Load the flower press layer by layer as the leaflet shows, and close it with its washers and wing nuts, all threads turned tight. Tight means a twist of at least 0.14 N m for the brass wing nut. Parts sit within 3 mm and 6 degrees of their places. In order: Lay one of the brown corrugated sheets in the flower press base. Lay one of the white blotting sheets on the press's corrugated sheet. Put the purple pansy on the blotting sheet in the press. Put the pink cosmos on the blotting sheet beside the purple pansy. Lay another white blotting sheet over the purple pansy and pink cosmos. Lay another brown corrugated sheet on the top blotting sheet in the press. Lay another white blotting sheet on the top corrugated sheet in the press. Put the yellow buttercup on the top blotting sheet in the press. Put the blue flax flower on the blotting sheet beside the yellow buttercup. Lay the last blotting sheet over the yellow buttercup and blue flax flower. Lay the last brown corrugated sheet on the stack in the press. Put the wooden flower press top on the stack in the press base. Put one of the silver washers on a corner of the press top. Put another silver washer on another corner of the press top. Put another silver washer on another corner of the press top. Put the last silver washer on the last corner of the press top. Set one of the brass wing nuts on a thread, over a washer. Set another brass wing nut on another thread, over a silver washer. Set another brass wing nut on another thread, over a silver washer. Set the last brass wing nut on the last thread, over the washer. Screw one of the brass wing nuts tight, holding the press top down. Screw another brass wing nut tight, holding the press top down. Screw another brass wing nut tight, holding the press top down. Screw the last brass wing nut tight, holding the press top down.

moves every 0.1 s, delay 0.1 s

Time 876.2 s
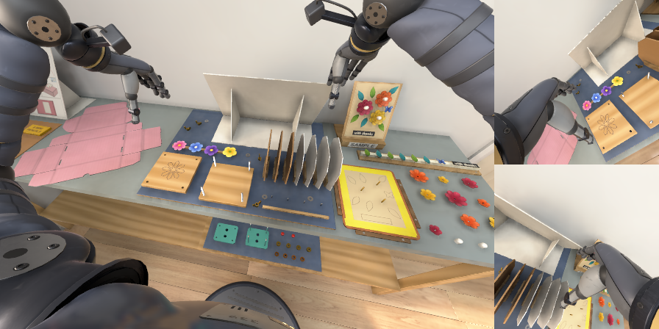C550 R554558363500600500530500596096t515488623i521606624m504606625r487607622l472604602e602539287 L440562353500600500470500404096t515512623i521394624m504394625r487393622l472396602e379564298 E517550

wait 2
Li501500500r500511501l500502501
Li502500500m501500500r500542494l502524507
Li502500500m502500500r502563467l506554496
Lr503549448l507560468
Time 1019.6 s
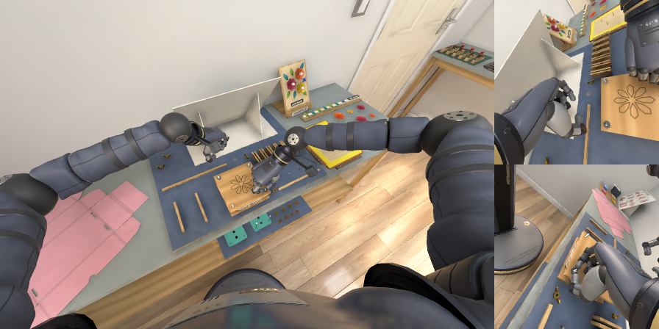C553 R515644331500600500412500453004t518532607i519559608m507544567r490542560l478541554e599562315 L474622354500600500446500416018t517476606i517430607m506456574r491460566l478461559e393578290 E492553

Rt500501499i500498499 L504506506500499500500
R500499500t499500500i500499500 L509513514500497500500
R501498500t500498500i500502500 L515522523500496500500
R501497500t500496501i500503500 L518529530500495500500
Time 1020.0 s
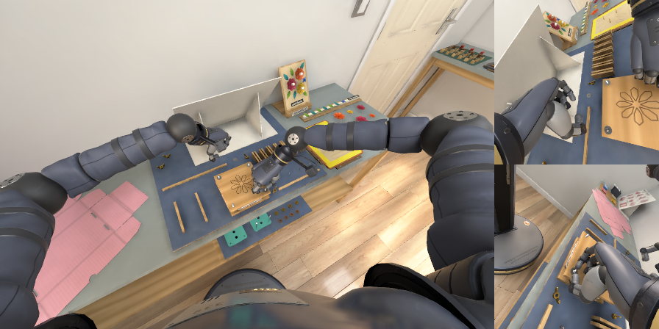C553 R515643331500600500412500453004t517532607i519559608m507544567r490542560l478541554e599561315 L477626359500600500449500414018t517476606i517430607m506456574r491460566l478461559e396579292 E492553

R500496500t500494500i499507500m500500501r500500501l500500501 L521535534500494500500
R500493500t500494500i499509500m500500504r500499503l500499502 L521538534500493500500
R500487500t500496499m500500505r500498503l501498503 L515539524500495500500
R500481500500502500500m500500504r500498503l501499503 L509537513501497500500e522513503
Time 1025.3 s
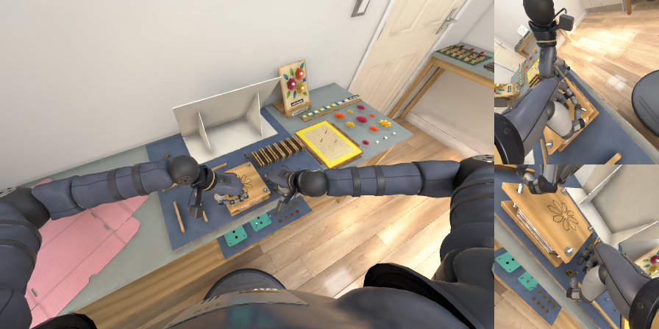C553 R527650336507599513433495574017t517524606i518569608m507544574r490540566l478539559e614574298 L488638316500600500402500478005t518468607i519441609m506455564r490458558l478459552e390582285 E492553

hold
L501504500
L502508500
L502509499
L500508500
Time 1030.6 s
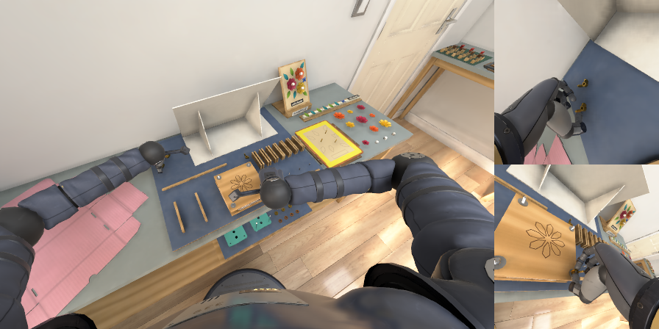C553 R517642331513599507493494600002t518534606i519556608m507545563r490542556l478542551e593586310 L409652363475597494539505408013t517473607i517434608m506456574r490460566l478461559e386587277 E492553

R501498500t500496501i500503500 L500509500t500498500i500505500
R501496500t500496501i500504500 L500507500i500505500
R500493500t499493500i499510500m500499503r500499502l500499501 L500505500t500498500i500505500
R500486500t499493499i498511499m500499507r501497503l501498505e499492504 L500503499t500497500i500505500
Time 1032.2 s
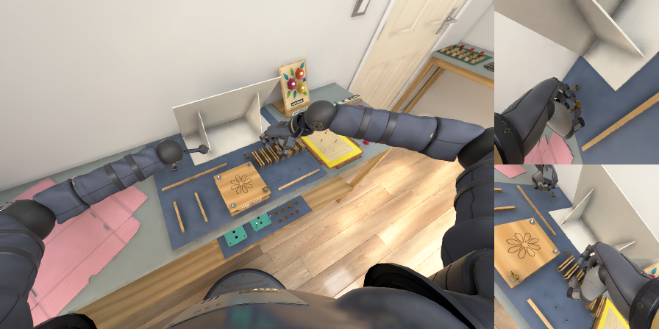C553 R523620357501600500423501564017t517525607i517569608m507544574r490540566l479539560e612561304 L430641356474597495537506407001t518466606i519443608m507456567r490460560l479460554e390587281 E492553

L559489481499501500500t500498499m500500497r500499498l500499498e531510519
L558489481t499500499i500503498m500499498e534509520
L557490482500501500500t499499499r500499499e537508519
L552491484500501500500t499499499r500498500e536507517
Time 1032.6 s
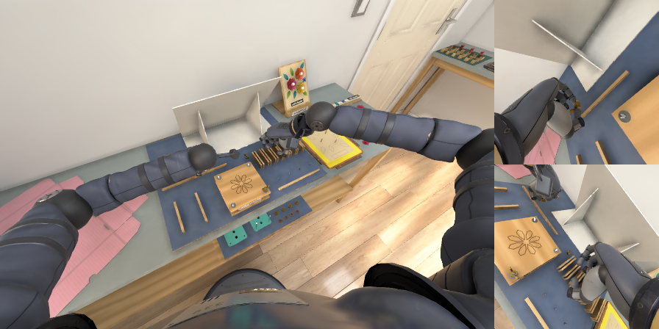C553 R523622358501600500421500561017t517525607i517569608m507544574r490540566l479539560e612562305 L455637348474596495536505407002t518466606i519443608m507455564r490459558l478459552e403592289 E492553

L544493486m500500501l500500501
L529502491t500498499i501504498
L514510495i501504499
L504509498
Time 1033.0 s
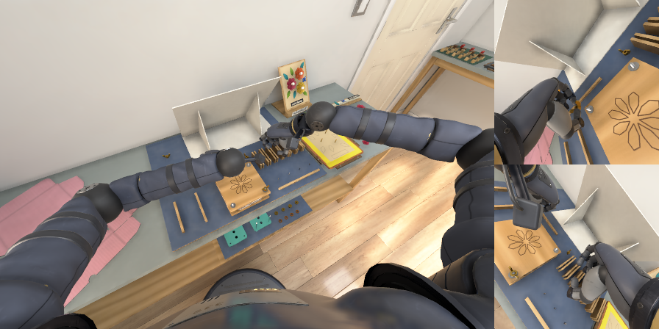C553 R523622358500600500421500561017t517525607i517569608m507544574r490540566l479539560e611562305 L471636343474596496536505407002t517466606i519443607m507455565r490457558l478459552e416595295 E492553

hold
hold
hold
L498504501
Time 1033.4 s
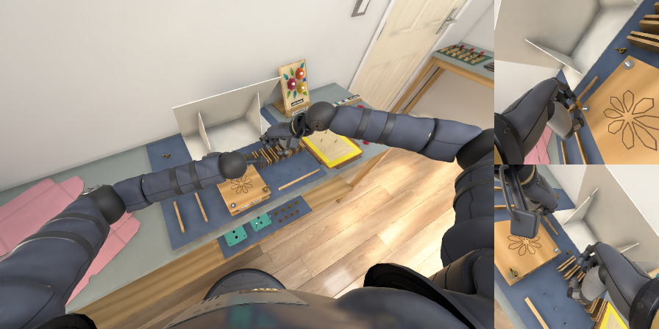C553 R523622358501600500421500561017t517525607i517569608m507544574r490540566l479539560e612562305 L472637343474596495536505407002t517466606i519444608m507455565r490457558l478459552e417596294 E492553

L497508502
L497509501
L499507500
L500507500500501500500
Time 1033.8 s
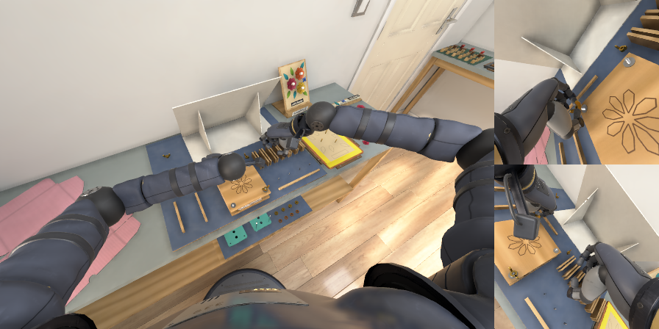C553 R523622358501600500421500561017t517525607i517569608m507544574r490540566l479539560e612562305 L471640343474596496536505407002t517466606i519443608m507455565r490457558l478459552e417597294 E492553

L501507500t500498499i500505497
L500505500i500504498
Li501504498
Lt501497499i501505498m500500499r499500499l500500499
Li501506497
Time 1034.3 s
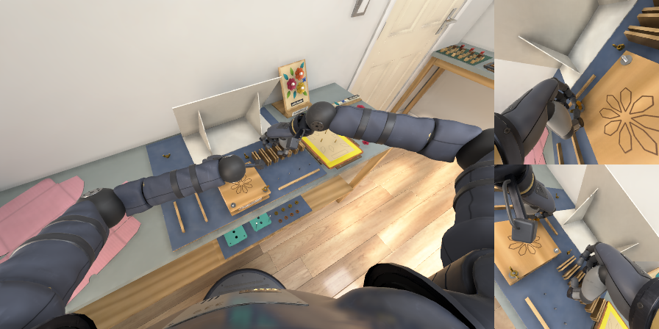C553 R523622358501600500421500561017t517525607i517569608m507544574r490540566l479539560e612562305 L471642344474596496535505406001t517466606i519444608m507455564r490457557l478459552e417597293 E492553

Li501505498r500500499
L499502500t500499499i500502499r501500500
L499501500t500501500i500499500m500500501r501500501l500500501
L499500500t500503500i500498500r500500501
L499499500t500504501i500496500
L500496500t500505501i500496500
L500492500t500508500i499490500m500501504r500500502l500500502
L500486500t500505500m500501507r500499504l501502505
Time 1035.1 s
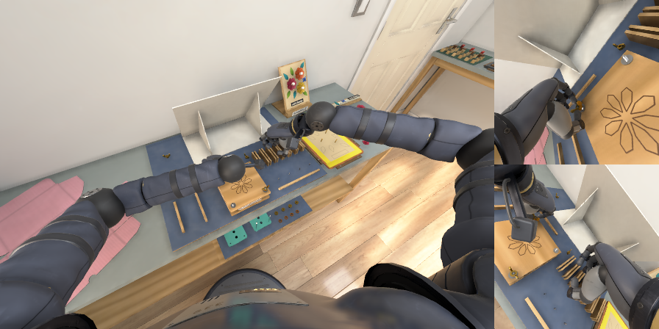C553 R523622357501600500421500561017t517525607i517569608m507544574r490540566l479539560e612562304 L471641343474596496535505406008t517470606i519440608m507455565r490458558l478459552e417597293 E492553

L500481500i499494500m500501507r500502506
L500479500m500500505l500500503e499490506
L500481500r500502503l500500502e499490506
L500488500r500500502
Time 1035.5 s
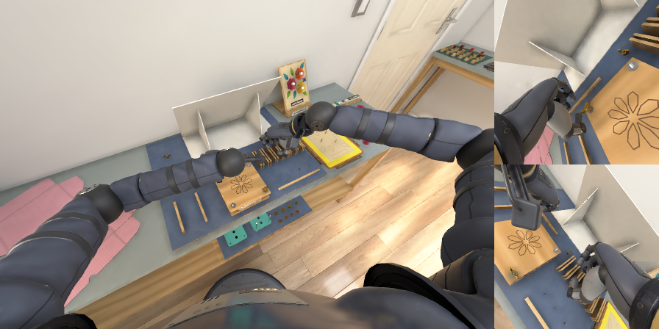C553 R523622358500600500421500561017t517525607i517569608m507544574r490540566l479539560e612562305 L471634343474596496535505406016t517475606i517431608m507457573r490459564l478461557e416595295 E492553

hold
Lr500500501l501500501
hold
Lm499500501
R499500500499500500500
R496502501497502499500
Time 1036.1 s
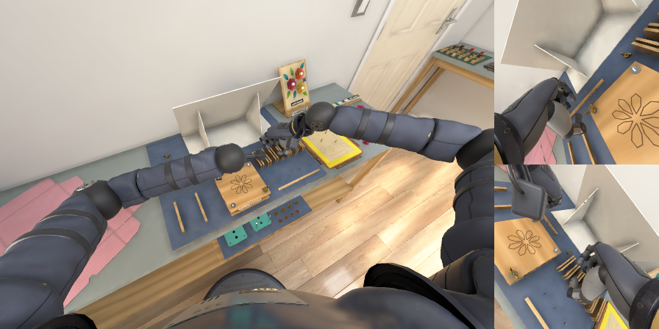C553 R523622358501600500421500561017t517525607i517569608m507544574r490540566l479539560e612562305 L471631343474596496535505406016t517475606i517431608m506456574r490460566l479461559e416593296 E492553

R492504503495504497500e486497513
R487507504493507494500e481494518
R485508506492510492500e473492523
R483507507491513490500e467492525
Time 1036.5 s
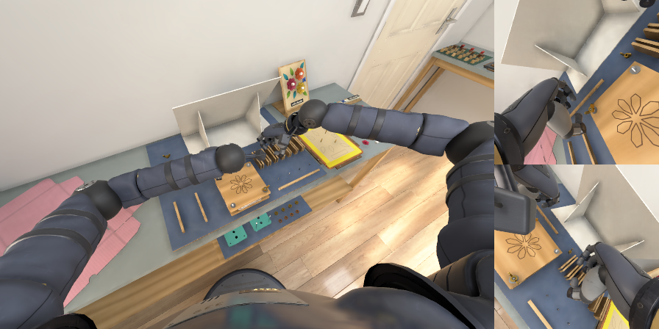C553 R520624358505600493425508565017t517525607i517569608m507544574r490540566l479539560e607561309 L471631343474596496535505406016t517475606i517431608m506456574r490460566l479461559e416593296 E492553

R482504509492515488500e460486527
R481502510494518485500e454481527
R482497512497520483500e449479525
R483492514501522482500e446476521 Le501500500
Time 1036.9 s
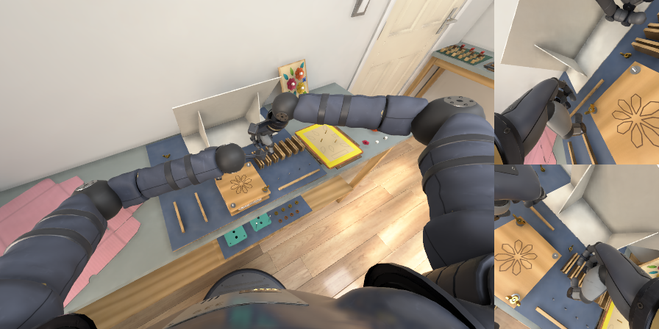C553 R513626361519596478444528578017t517525607i517569608m507544574r490540566l479539560e590555320 L471631343474596496535505406016t517475606i517431608m506456574r490460566l479461559e416593296 E492553

R484485516506523481500e444472516
R486479517510524482500e444472511
R487474517514523483500e447473505
R488471516517522485500e449475501
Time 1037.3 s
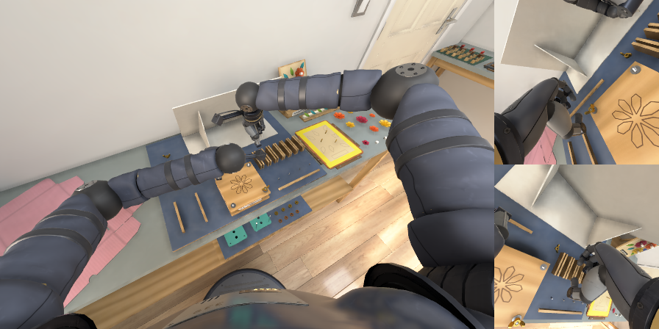C553 R508620368535590475483533593017t517525607i517569608m507544574r490540566l479539560e567545327 L471631343474596496535505406016t517475606i517431608m506456574r490460566l479461559e416593296 E492553

R489469514518520488500e455476497
R490470511517516490500e462480495
R492473508515513492500e469485494
R494479506512509495500e477489495
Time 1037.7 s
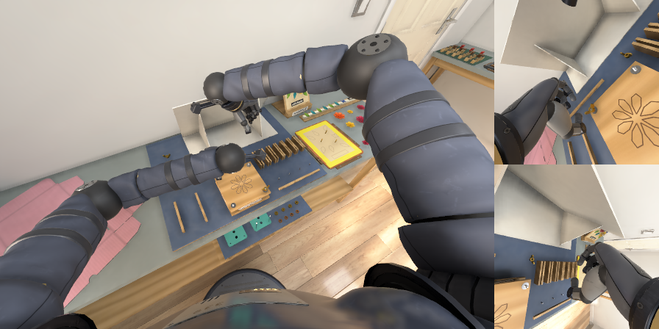C553 R503606375547587487518506598017t517525607i517569608m507544574r490540566l479539560e544533326 L471631343474596496535505406016t517475606i517431608m506456574r490460566l479461559e417593296 E492553

R497487504507506497500e486493496
R499494502
hold
hold
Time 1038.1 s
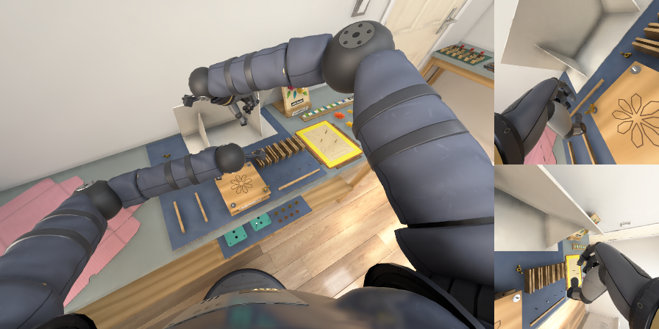C553 R502600377549586491525496597017t517525607i517569608m507544574r490540566l479539560e541531325 L471631343474596496535505406016t517475606i517431608m506456574r490460566l479461559e416593296 E492553

R500509499 L490497498500503497500
R500519499501500500500 L478494495500506494500
R499531500e497522504 L463490492500510491500
R498540500e497533505 L453487490500513489500
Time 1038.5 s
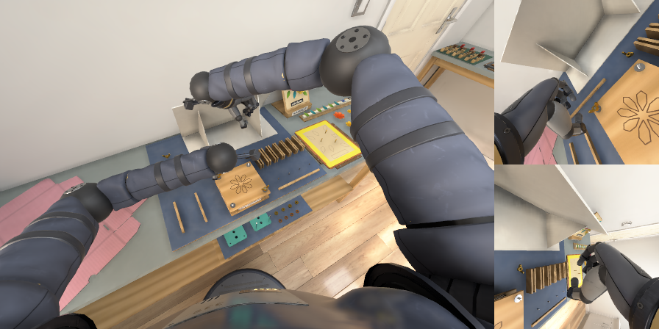C553 R501606377549587491525495597017t517525607i517569608m507544574r490540566l479539560e540536326 L465629342479598497529503404016t517475606i517431608m506456574r490460566l479461559e403592290 E492553

R499550499 L449485489500515487500
R500555499e496544502 L452486489500514488500e438474449
R500555500500499500500e494545499 L463488491500511491500
R501552500e495541496 L475491495500507494500
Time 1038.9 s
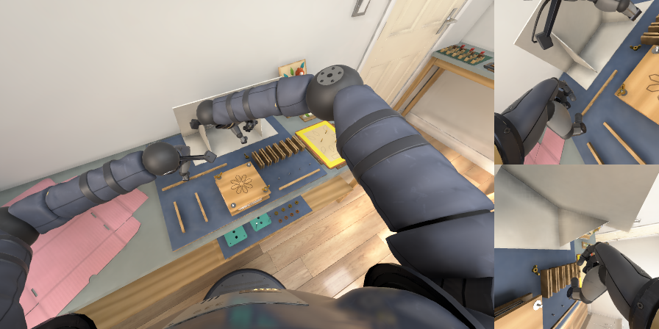C553 R502625377550586491526495597017t517525607i517569608m507544574r490540566l479539560e539549327 L448624338494600500511500401016t517475606i517431608m506456574r490460566l479461559e383585274 E492553

R501544500e498540494 L488496498500504497500
R500537500e499538493
R500528500e499531493
R500519500e500522494
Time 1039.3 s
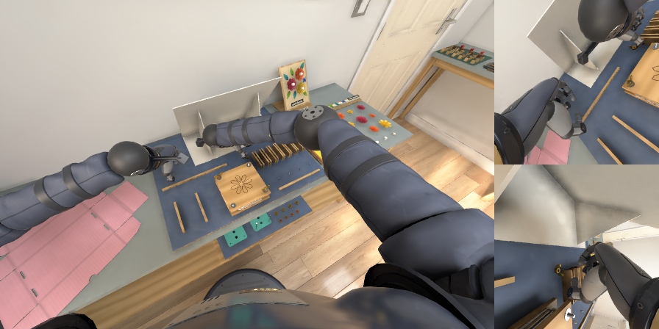C553 R501644377550586491525496597017t517525607i517569608m507544574r490540566l479539560e537567325 L441622337500600500504500400016t517475606i517431608m506456574r490460566l479461559e375580266 E492553

R500509500
hold
hold
R501500500
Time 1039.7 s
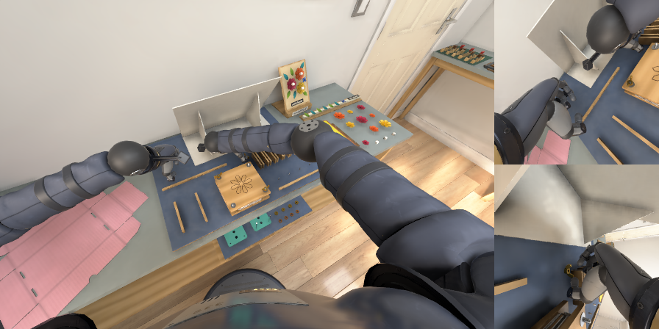C553 R501650377550586491525495597017t517525607i517569608m507544574r490540566l479539560e536573323 L441622337500600500504500400016t517475606i517431608m506456574r490460566l479461559e375580266 E492553

hold
L500501499
R501500500
hold
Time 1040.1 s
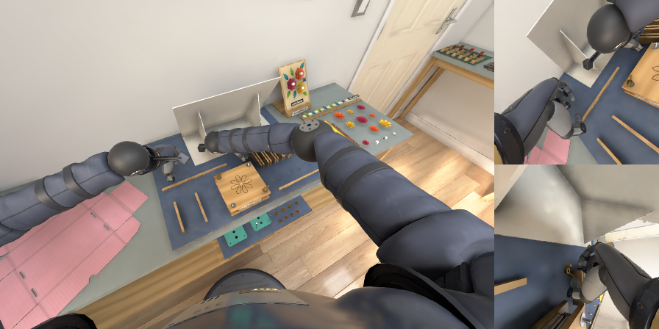C553 R502650377550586492525495597017t517525607i517569608m507544574r490540566l479539560e537573323 L441622337500600500504500400016t517475606i517431608m506456574r490460566l479461559e375580266 E492553

hold
hold
R499505501t501505500i500495500
R499510501e498512495 L500500500
R500512500i500495500
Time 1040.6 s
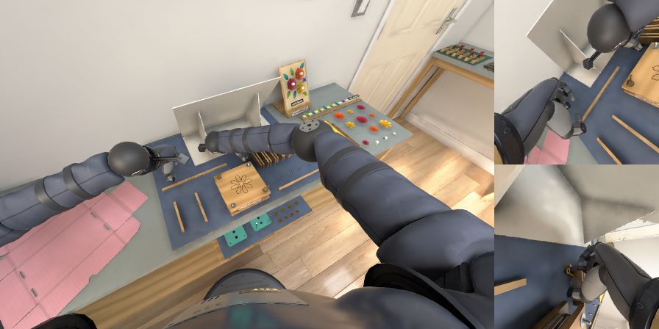C553 R502650377550586491525495597015t517526607i517568608m507544574r490540566l479539560e536574323 L441622337500600500504500400016t517475606i517431608m506456574r490460566l479461559e375580266 E492553

R501510500t500502500i501495500
R500507500i501495500e499508497 L501500500
R500505499t500502500i501495500e501509497
R500503500t500503500i500495500
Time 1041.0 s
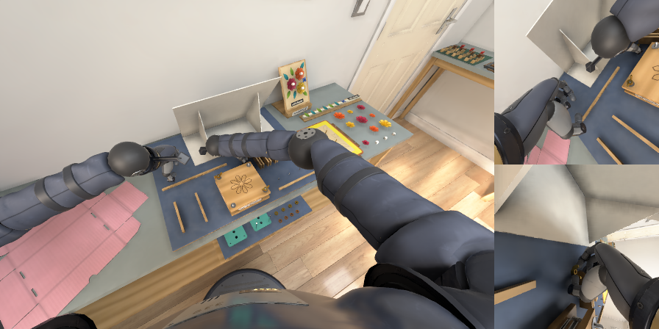C553 R502655377550586491525495597007t518530607i518561608m507544574r490540566l479539560e535578321 L441622337500600500504500400016t517475606i517431608m506456574r490460566l479461559e375580266 E492553

Rt500504500i500495500
Rt500504500i500495500
R501501499t501500499i501498499
R501495499t501503498i501496497m500500498r500500498l500500498
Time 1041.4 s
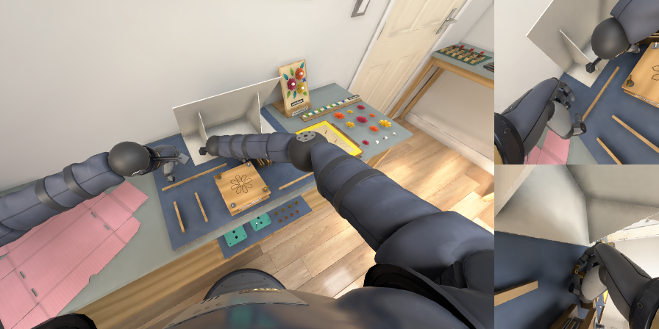C553 R501655377550586492525495597003t517533607i518557609m507544574r490540566l479539560e535579321 L441622337500600500504500400016t517475606i517431608m506456574r490460566l479461559e375580266 E492553

R500486499t501506496i501493495m500500497r500500497
R500471496500496500500t501505498i501496498m500500497r500500497l501500497
R500462490500491500500t500501499i500498499m500500497r500500497
R501459481500484500500t500501499m500500497r500500497l501501498
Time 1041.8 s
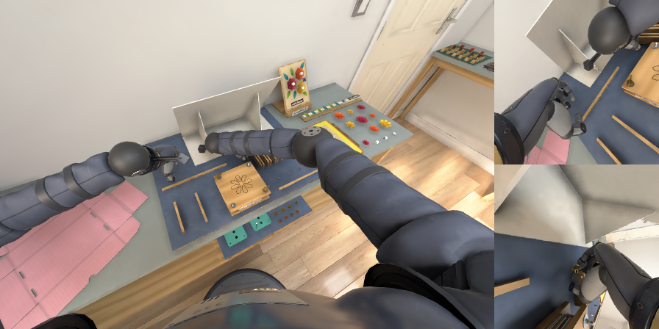C553 R501649376550586493522495597001t518534606i519556607m507544572r490540563l479539558e539576323 L441622337500600500504500400016t517475606i517431608m506456574r490460566l479461559e375580266 E492553

R501460472500476500500t500503499i501496498m500500497r500500497l500500498
R502468471500471500500t500503498i501495497m500500497r500500497l500500498
R502478475499469500500t500504498i501495497m500500497l500500498
R502490483499467499500t500505497i501494497m500500497r500501497l500501498
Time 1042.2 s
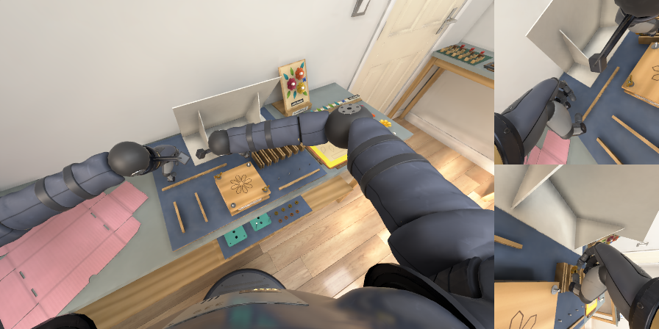C553 R502632367549587510490494599001t518534606i519556608m507544568r490540560l479540555e557565327 L441622337500600500504500400016t517475606i517431608m506456574r490460566l479461559e375580266 E492553

R502500489500467499500m500500497l500501498
R502505492500467500500m500500497l500501498e536489495
R502507492499467500500t501507497i502491496m500501498r500501499e533488494
R502506493499469500500l500501499
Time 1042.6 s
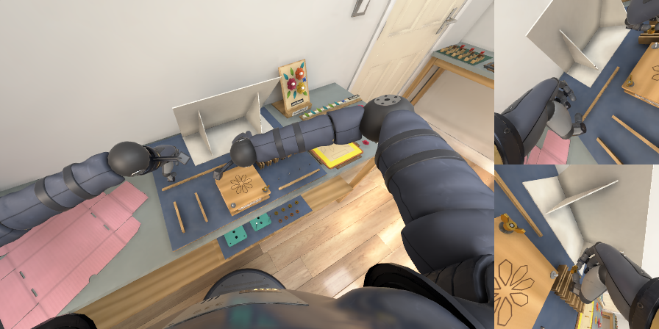C553 R502631362540586532444495583001t518534606i519556608m507544564r490541557l478541552e572560326 L441622337500600500504500400016t517475606i517431608m506456574r490460566l479461559e375580266 E492553

R502506494499472500500
R502508497500480501500r499501499
R501514498500489501500i500492495
R500513499500495500500t500505497i499494496r500502499
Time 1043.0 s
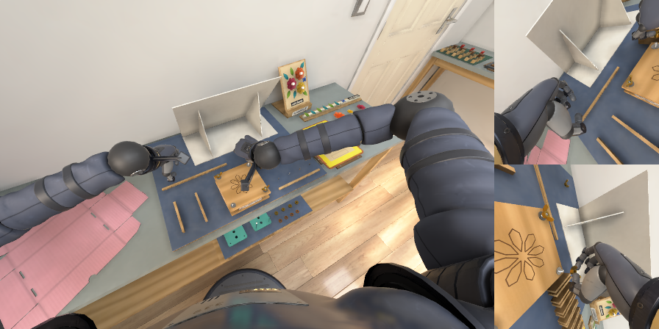C553 R502633360524586544416495555002t518534606i520556609m507545563r490542556l478542551e584557323 L441622337500600500504500400016t517475606i517431608m506456574r490460566l479461559e375580266 E492553

Rt500503498i499496497r500501500
Rm500500501r500500501
Rm500499502l501499501
Ri501496498r500500501
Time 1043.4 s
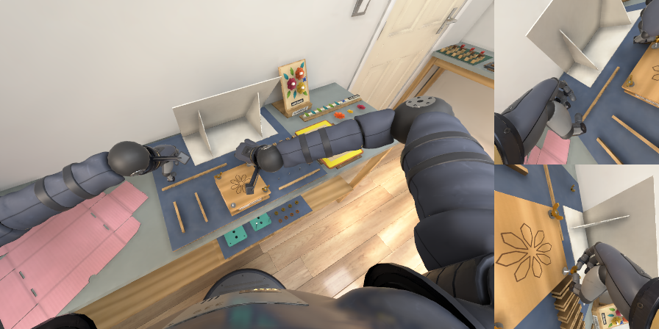C553 R502637360522586546414495551002t517534606i519556608m507545563r490543556l478542551e585559323 L441622337500600500504500400016t517475606i517431608m506456574r490460566l479461559e375580266 E492553

hold
hold
R499500500
hold
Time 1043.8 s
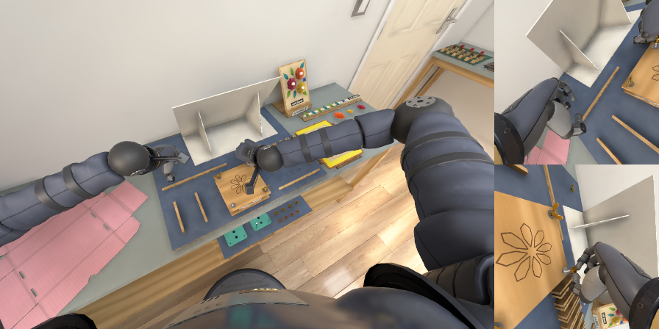C553 R502637360522586545414495551001t517534606i519556608m507544565r490543557l479541552e584559323 L441622337500600500504500400016t517475606i517431608m506456574r490460566l479461559e375580266 E492553

hold
hold
R500500500497500499500
R500499501494500497500
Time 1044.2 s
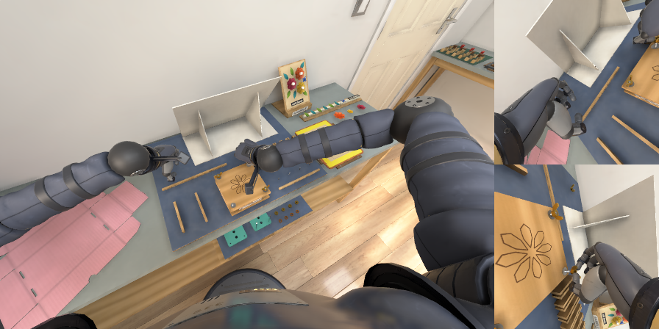C553 R502637360523586545414496551001t517534606i519556608m507544565r490543557l479541552e584559323 L441622337500600500504500400016t517475606i517431608m506456574r490460566l479461559e375580266 E492553

R499499501492500495500e490484505
R499499501491500494500
R499499501492500495500
R499499501494500496500
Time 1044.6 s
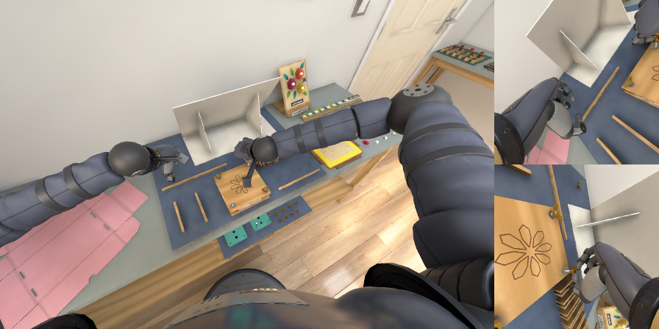C553 R502637360530589533414509551001t517534606i519556608m507544565r490543557l479541552e580553325 L441622337500600500504500400016t517475606i517431608m506456574r490460566l479461559e375580266 E492553

hold
hold
hold
R501503499
R501506499
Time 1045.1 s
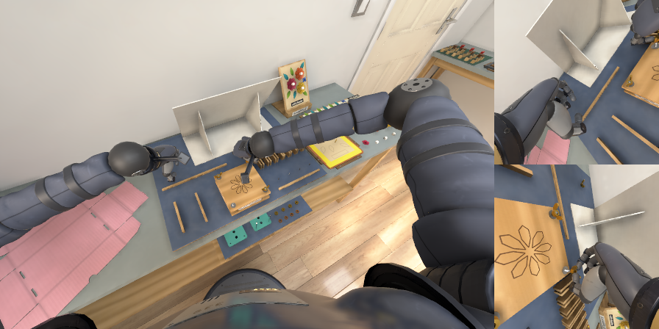C553 R502637360531590531415512551001t517534606i519556608m507544565r490543557l479541552e578551325 L441622337500600500504500400016t517475606i517431608m506456574r490460566l479461559e375580266 E492553

R500508499
R500507500
R500506500
R500505500
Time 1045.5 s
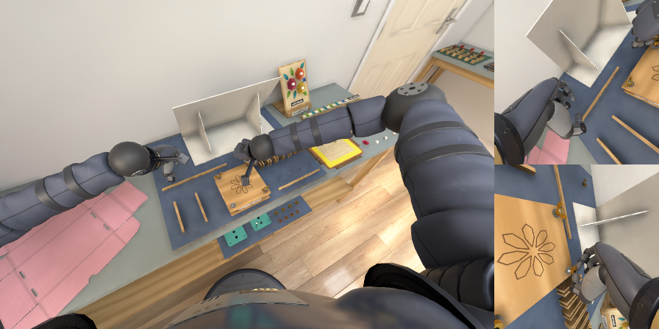C553 R502640360531590531415512551001t517534606i519556608m507544565r490543557l479541552e578554325 L441622337500600500504500400016t517475606i517431608m506456574r490460566l479461559e375580266 E492553

hold
R500501499i501495497r500500501
Rt501503499
hold
Ri501496498r500500499 L499501501
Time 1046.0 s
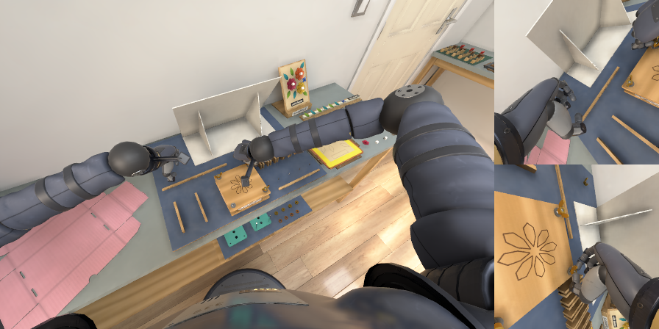C553 R502641360531590531415512551001t517534606i519556608m507544565r490542558l479541552e578554325 L441622337500600500504500400016t517475606i517431608m506456574r490460566l479461559e375580266 E492553

R500500499t500501499i500499499 L495503506500498501500
Rt500499500i500501500r500500499 L490505514499495502500
R500499499t500497500i500502500r500500501 L484509524499493504500
R500498500t500495502i499504500e498494501 L478513532500491506500
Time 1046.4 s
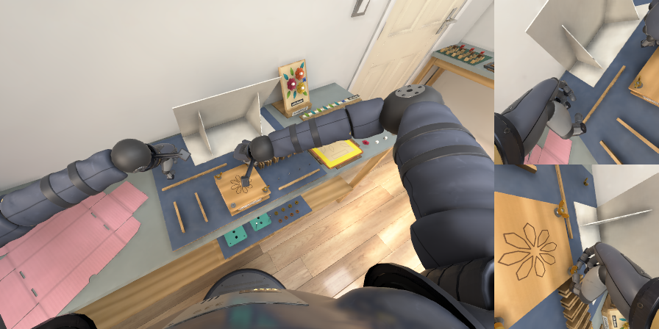C553 R502641360531590531415512551002t517534606i519557608m507544565r490542557l479541552e578554325 L438624341498600499509499400016t517475606i517431608m506456574r490460566l479461559e376581267 E492553

R500495501t500495501i499504500e499493501 L473516538500489508500e506505510
R500492500t500492501i499511500m500499504r500500502l500500502 L469518542500487508500e517504521
R500488500t500495500i499509499m500500506r500500503l500499503 L468518545500486509500e520503524
R501483501499500501500t500498499m499500506r500498506 L469519545500486509500
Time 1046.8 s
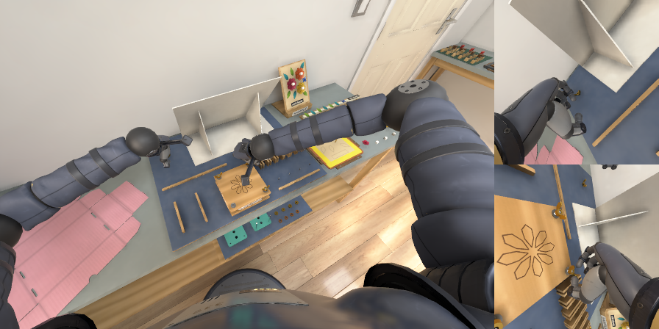C553 R502638360531590531415512551014t517526607i518566608m507543567r490542559l479541553e578552325 L426631358487599497526501403016t517475606i517431608m506456574r490460566l479461559e381583274 E492553

R501476504497501503500t500500499m499500505l501498503 L470520543500487509500
R502473507494503507500l501498503 L473522539500489508500
R503476513489505512500m500500502r500500502 L481526527500492506500
R504482518485507516500l500500502 L490529514
